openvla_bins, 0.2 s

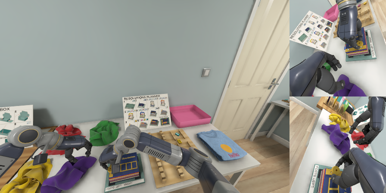R -166 349 469, 0 91 41, -99 -5 13, 11, tips 15 29 124, 15 66 125, 7 44 64, -10 42 58, -22 41 52. L -309 293 471, 0 91 41, -74 27 -61, 34, tips 15 -22 124, 24 -71 126, 6 -71 125, -10 -40 66, -21 -39 60. Base. Head -12 24. Camera 615, 0 -91 -41

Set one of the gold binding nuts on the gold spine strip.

128 128 128 128 128 128 0 128 128 128 128 128 128 128 128 128 128 128 128 128 128 128 128 128 128 128 128 128 90 128 128 128 128 128 128 128 128 128 128 128 128 128 128 128 128 128 128 128 128
